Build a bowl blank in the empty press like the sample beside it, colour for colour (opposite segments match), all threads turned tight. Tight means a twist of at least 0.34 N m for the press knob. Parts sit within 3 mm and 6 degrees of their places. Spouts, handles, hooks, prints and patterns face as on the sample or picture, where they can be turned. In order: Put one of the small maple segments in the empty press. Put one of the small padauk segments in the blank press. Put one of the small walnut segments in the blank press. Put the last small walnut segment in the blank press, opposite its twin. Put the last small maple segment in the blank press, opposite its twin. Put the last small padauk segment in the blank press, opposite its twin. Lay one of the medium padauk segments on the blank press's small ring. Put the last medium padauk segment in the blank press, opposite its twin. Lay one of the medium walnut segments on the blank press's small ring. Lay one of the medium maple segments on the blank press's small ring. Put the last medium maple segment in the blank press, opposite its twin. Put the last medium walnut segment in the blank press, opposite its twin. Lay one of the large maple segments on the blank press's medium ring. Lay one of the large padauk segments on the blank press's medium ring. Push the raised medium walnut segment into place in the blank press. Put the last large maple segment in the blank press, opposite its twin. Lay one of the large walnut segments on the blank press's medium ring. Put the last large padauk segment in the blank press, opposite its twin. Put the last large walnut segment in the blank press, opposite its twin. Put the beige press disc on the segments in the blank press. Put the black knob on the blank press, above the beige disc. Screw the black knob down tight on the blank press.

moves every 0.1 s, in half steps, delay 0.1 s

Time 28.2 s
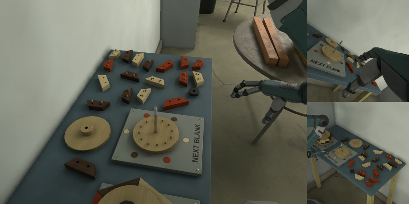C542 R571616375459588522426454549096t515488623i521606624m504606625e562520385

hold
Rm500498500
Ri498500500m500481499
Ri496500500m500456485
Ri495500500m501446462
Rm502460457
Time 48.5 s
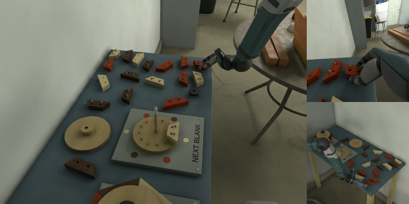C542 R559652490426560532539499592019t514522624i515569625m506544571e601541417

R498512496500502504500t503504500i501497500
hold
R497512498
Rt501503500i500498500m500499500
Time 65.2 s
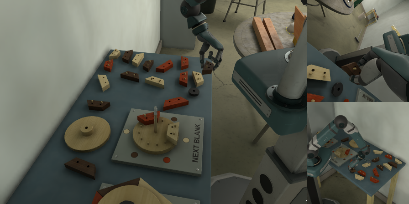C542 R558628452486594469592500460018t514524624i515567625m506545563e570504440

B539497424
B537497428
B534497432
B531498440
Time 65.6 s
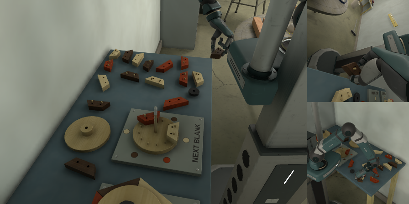C542 R574628480479594473580500440018t514524624i515567625m506545563e583504465

B528498446
B525498453
R498498499 B521498458
B517499467
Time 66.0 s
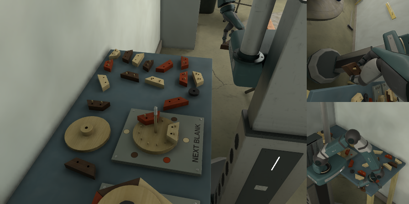C542 R590628498475594476569500428018t514524624i515567625m506545563e597504481

B513499474
B508499482
R498500499 B504499490
B501499497
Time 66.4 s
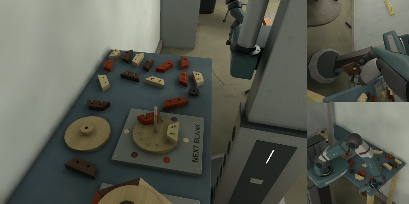C542 R598628505473594478564500423018t514524624i515567625m506545563e603504488

B500499504
B500499511
B500499518
B500499526
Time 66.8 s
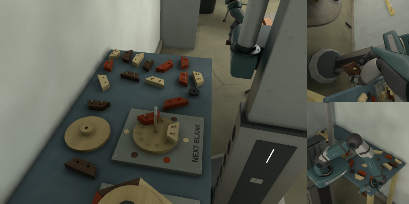C542 R597628505474594478565500424018t514524624i515567625m506545563e603504488

R498500499 B500499533
B500499539
B500499545
B500499550
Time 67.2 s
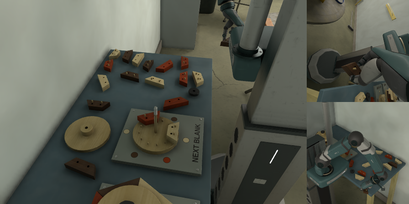C542 R588628503476594476571500430018t514524624i515567625m506545563e596504487

B501499556
B501499561
B501499566
B500499571
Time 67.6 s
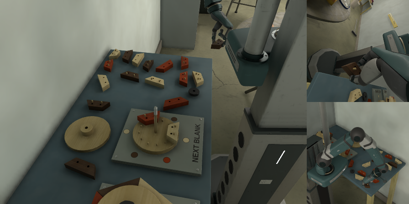C542 R575628497480594472582500442018t514524624i515567625m506545563e584504483

R499498497 B501499574
B501499577
R500500500 B501499580
B501499584
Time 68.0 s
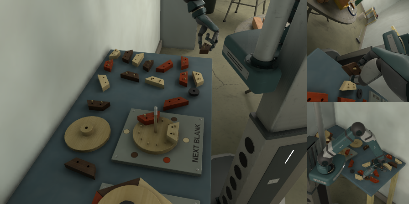C542 R558628486486594469592500461018t514524624i515567625m506545563e571504474

B501499586
B501499588
B501499588
B502499588
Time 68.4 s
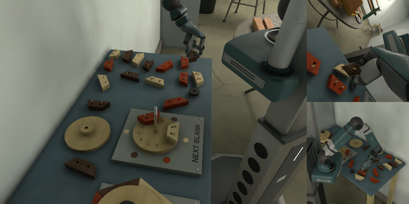C542 R541628470495594466599500485018t514524624i515567625m506545563e557504461

B502498589
B502498589
B501498588
B501498586
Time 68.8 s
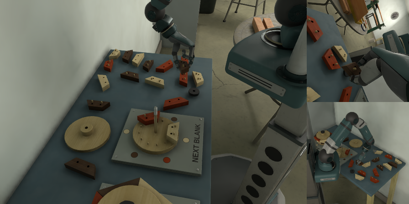C542 R530628449503594466599500511018t514524624i515567625m506545563e547504444

B501498583
B502498580
B502498578
B502498576
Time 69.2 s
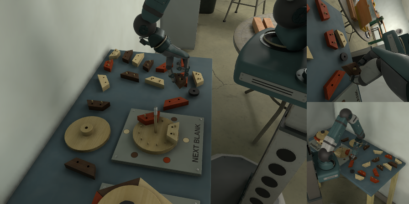C542 R524628427512594468594500534018t514524624i515567625m506545563e542504427

Ri504476492 B502498571
B503498566
B503497562
B502497559
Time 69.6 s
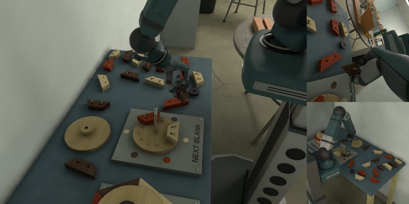C542 R523628407518594471585500553017t514524624i515568625m506545563e540504411

B502497553
B502497545
B502497540
B501497535
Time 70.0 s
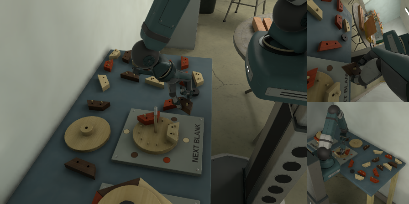C542 R525628393522594474575500566017t514524624i515568625m506545563e542504399

B501497528
B501497521
R500500504 B501497514
B501497508
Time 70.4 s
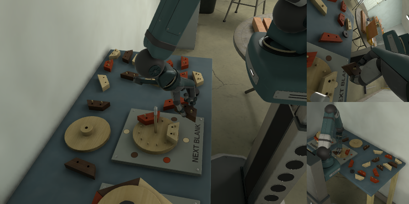C542 R527628385524594476569500572017t514524624i515568625m506545563e543504393

hold
hold
hold
R502492494500498500500 B500500500
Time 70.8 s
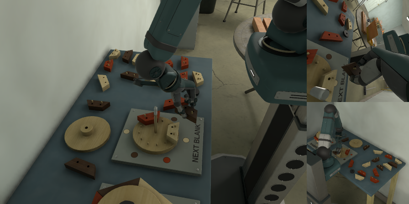C542 R527628384525594476569500573017t514524624i515568625m506545563e543504392

R504486483500494500500
R507488455500484500500
R512496422500474500500
R514500393500466500500
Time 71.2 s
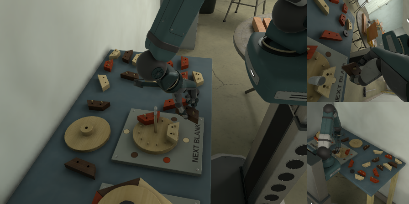C542 R528626380526594478565500576017t514524624i515568625m506545563e545503389

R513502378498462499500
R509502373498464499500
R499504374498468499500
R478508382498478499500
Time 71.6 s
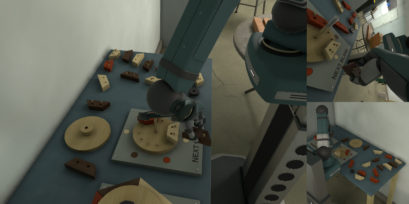C542 R531626359531594484546500589017t514524624i515568625m506545563e550508373

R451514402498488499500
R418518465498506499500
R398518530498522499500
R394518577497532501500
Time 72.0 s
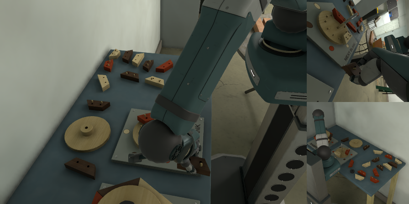C542 R523629336533594488535499594017t514524624i515568625m506545563e547521363

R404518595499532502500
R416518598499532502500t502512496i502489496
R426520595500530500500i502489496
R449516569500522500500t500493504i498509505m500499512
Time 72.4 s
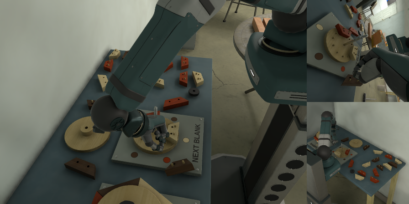C542 R505632352530593481552500585000t515541620i517551620m506545563e534527375

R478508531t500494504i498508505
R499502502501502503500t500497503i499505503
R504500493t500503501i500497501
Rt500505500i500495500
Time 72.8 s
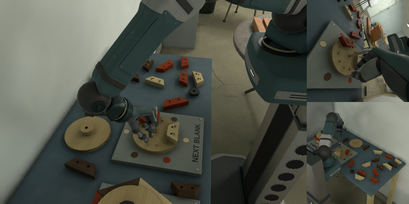C542 R495634364528593477563500578000t515536624i516558626m506544574e529530381

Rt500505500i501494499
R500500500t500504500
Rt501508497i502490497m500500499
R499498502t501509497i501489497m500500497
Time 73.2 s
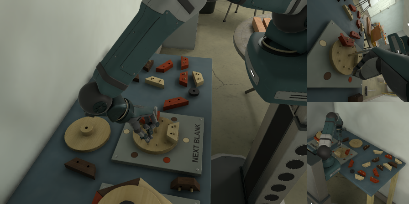C542 R496634363527594478563501578000t515540625i517553626m506544575e530530381

R499486502t500503499i500495499
R500468500m500500497
R502438501t501495500i500504501m500500499
R503412507t500483500i498521502m500500502
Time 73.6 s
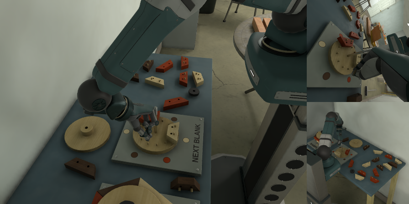C542 R495631363527594477563501578000t515540625i517551626m506544571e530528382

R511402531502506501500t500475500i499522500m500500503
R524412560502514501500i499525500
R534444595503524502500i500514497
R544474618506532502500i500507498
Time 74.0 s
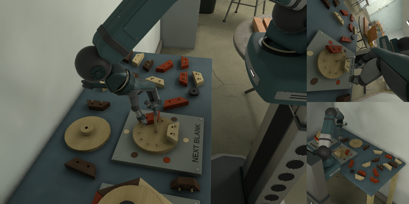C542 R498613369525594477566501575025t515518625i515572627m506544574e536513388

R551494629506536502500
R551504629506538502500
R552510628506542502500
R551516625506544502500
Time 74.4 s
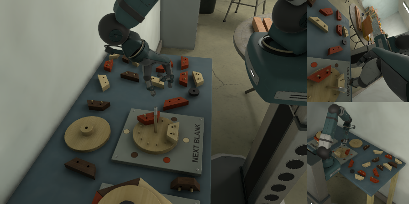C542 R507610395517595474583500556032t515514625i515579625m506544574e542501403

R551522625506546502500
R549526624506548502500
R549530621509552501500
R548536618509552501500
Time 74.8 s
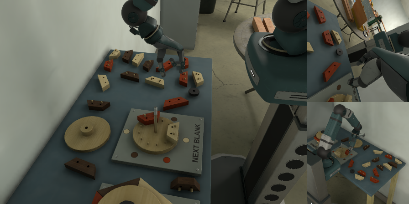C542 R516614419508596474595500531033t515514625i515579625m506544574e546497420

R547546615507552500500
R544556613506550499500
R539568606506548499500
R534576592507542500500
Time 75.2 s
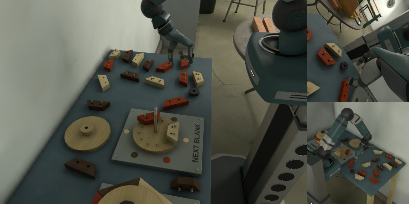C542 R526622444498597477600500494033t515514625i515579625m506544574e547499439

R525578565506530499500
R514574542504520498500
R506558520503510499500
R501538506
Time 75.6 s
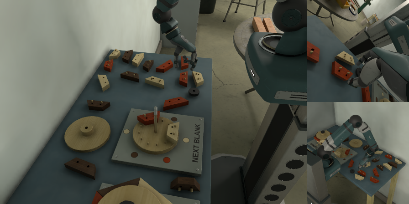C542 R533639463494598481594499467033t515514625i515579625m506544574e545510454

R500518500
hold
hold
hold
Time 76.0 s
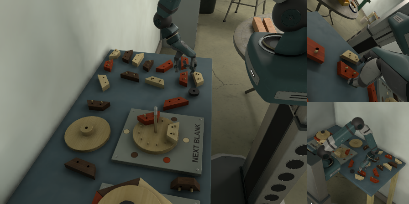C542 R534644464493598481594500465033t515514625i515579625m506544574e543514456

R499496502486486503500t501501500
R498492503474474507500
R500500504469470508500
R501508503471474508500
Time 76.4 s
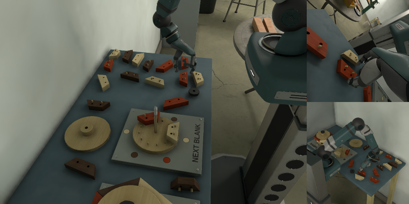C542 R533643464493595469597500476032t515515624i515579625m506544574e543514457

R501508503481484504500
hold
hold
hold
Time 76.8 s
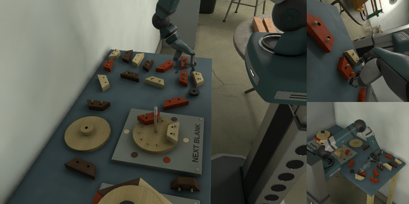C542 R533644464494590458599500486032t515515624i515579625m506544574e543518460

R499512497
R499526497t500505500i500495500
R500532500
R499532502t500505500i500495500
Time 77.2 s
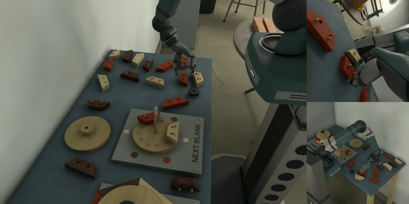C542 R534647464494591458599500486028t515517625i515576625m506544574e542520460

R500526500t500504500i500496500
R501520498t500504500i500496500
Rt500504500i500496500
R500504500t500504500i500496500
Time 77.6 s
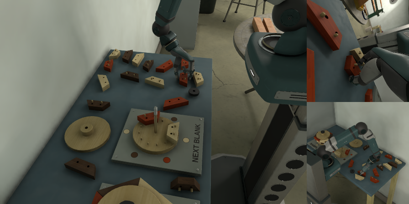C542 R534652464494591458599500486021t516522625i515571625m506544574e540524462

Rt500499500i500499500
Rt500502499i500498499m500500499
R499500502493494500500m500500498
R498500503485488502500t500504500i500497500
R500502504480486502500m500500498
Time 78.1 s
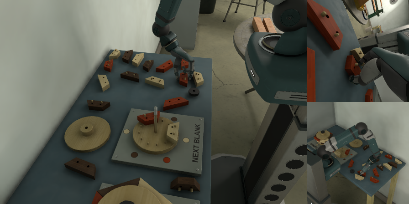C542 R533652464495590456599500488020t515523624i515570625m507544573e540525462

R501502503480488502500t500503500
hold
hold
R500500500500500500500
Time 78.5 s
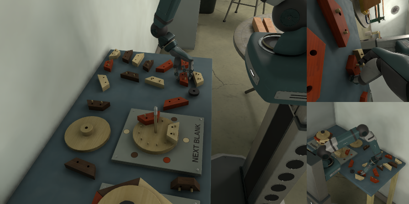C542 R533652464498584446600500496019t515523625i515570626m507544571e539529464

hold
Ri500498499
Rt500501500i500499500
R500498500t500499500i500501500
Rt500496500i500503500
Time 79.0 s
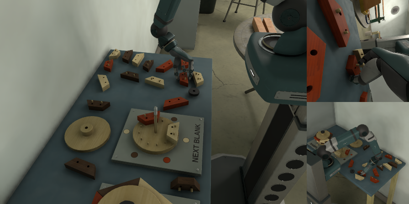C542 R533652464498584446600500496020t515523625i515571626m507544571e539529464

R500496500t500494500i500505500
R500484500i500505500m500500502
R499470502498498503500t500496500i500504500
R491454506495488518500t500497500i500503500m500500502
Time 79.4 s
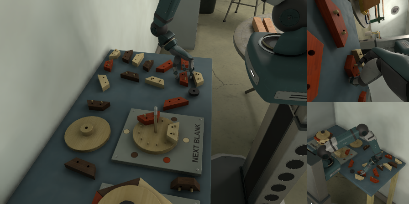C542 R533650464498584445600500496027t515518625i515576626m507544572e539527464

R481446514494474536500m500500502
R472456522492458554500
R463472529494444565500
R458482533499436565500
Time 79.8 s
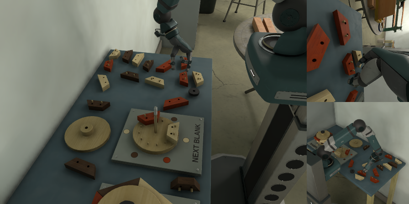C542 R528641467486578440594530517031t515515625i515578626m507544574e545516461

R458488533504430562500
R456490531508426558500
R455492530515422555500
R454494528521420549500
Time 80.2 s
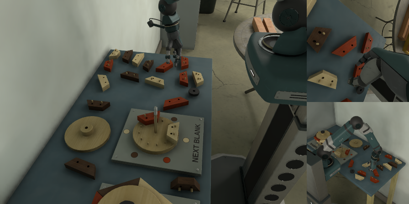C542 R519638474486574434553562558031t515515625i515578626m507544574e551507458

R457496527524420544500
R456496524530418538500
R456498524535418534500
R457500523540418530500
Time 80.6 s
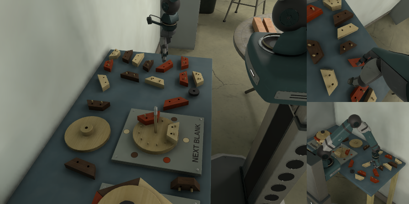C542 R510637480499583445491555583031t515515625i515578626m507544574e553503456

R456500522545420526500
R458502518550422522500
R459506516554424520500
R462510516557428515500
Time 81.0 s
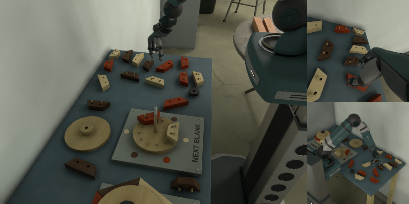C542 R502638486506597477436521574031t515515625i515578626m507544574e552503454

R464514515559434511500
R468516513553446510500
R475518510545458507500
R484518506533472504500
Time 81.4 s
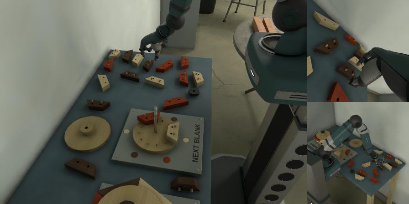C542 R495641491500598518409492542031t515515625i515578626m507544574e548507454

R491518504519484503500
hold
R498504499502498501500
hold
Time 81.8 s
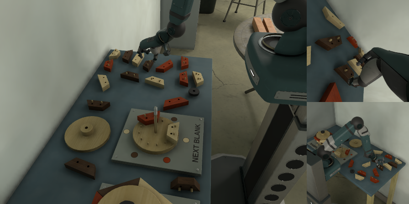C542 R493644492496595530406486531031t515515625i515578626m507544574e544512456

R500500500500500500500
R500502500
R500514500
R500524500t500506500i500495500
R500530500
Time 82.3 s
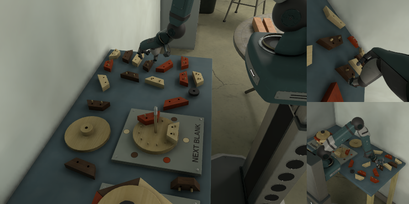C542 R493645492496595530406486531031t515516625i515578626m507544574e544513456

R500532500t500506500i500495500
R500526500t500506500i500494500
R500520500t500505500i500494500
R500510500t500505500i500494500
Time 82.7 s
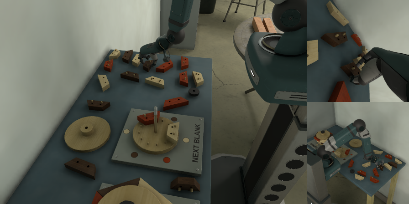C542 R493651492496595530406486531020t515523625i515571626m507544574e541518458

Rt500503499i500497499m500500499
R500502500m500500498
Rm500500497
R499502497508492498500
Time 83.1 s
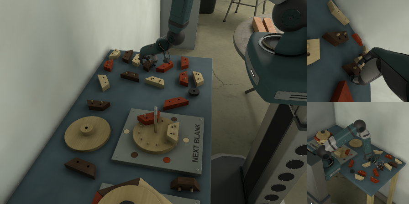C542 R493652492496595530406486531019t515524625i515571625m507544573e540520459

R500502496519482496500
R500502496525478494500
R500502496522480495500
R501502498514488497500
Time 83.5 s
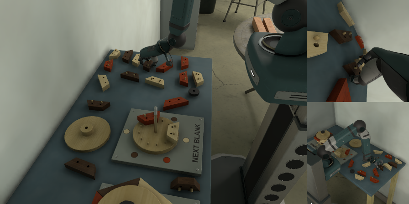C542 R493652492494591542403486517019t515524624i515571625m507544571e539521458

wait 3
Rt501509498i501491498m500500499
Rt502517496i503482496m500500497
Rt503526492i504474492
R498498499m500500497
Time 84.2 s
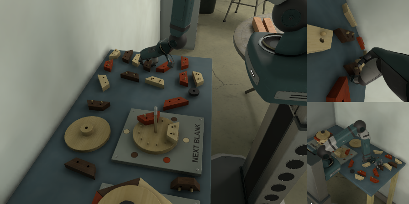C542 R493652492494589545402486513017t515525624i515570625m507544570e539521458

R498488496497502501500t502526492m500500497
R493472488491504499500m500500497
R479456465473512497500m500500497
R464448441456522495500
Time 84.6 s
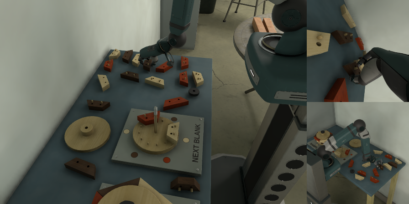C542 R492651491494590544402486514017t515525624i515569625m507544566e540519457

R453450413440534490500t503526492m500501498
R447456393430544484500
R450466381430554477500
R456476375437558469500
